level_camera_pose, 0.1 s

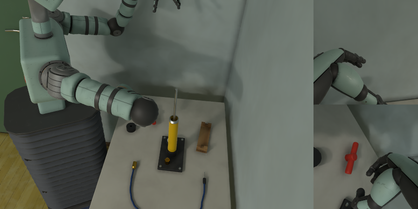R -57 930 908, 30 93 -21, 37 8 92, 18, tips 14 18 90, 14 61 91, 5 37 62. L 41 499 1102, 16 59 -79, -98 18 -7, 81, tips 13 10 103, 18 -89 104, 3 -90 105. Base. Camera 1799, 0 69 73, 100 0 0
R486733477530593479537508592018t500500500i500500500m500500500 L510625526516559421402518493081t500500500i500500500m500500500 B500500500

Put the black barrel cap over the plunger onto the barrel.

R478740480518598492508507599019t500499500 L510625526516559421402517493081
